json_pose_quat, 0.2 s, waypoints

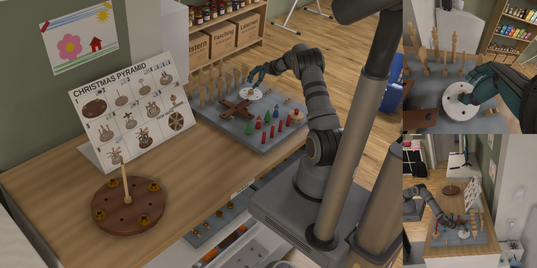R 577 -299 79, 25 44 -86, 87 -50 0, 36, tips 13 15 104, 20 64 105, 6 64 105. Base. Camera -308 861 971, 56 -54 -63, -69 -72 1
{"arm": {"position": [0.577, -0.299, 0.079], "rotation": [0.131, -0.834, -0.485, -0.229], "gripper": 0.036, "thumb": [0.013, 0.015, 0.104], "index": [0.020, 0.064, 0.105], "middle": [0.006, 0.064, 0.105]}, "base": [0.000, 0.000, 0.000]}

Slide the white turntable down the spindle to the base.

{"arm": {"position": [0.577, -0.300, 0.077], "rotation": [0.130, -0.835, -0.482, -0.231], "gripper": 0.035}, "base": [0.000, 0.001, 0.000]}
